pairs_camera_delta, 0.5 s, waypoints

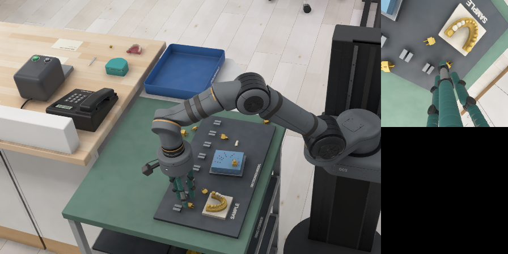R -16 215 1580, 16 76 63, 86 21 -47, 30. Base. Camera 1255, -9 -74 -66

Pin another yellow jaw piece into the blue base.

position x=+4 y=+17 z=+14 rotation rx=+0.0 ry=+0.1 rz=+0.1 | base forward=+0 left=+0 turn_left=+0.0
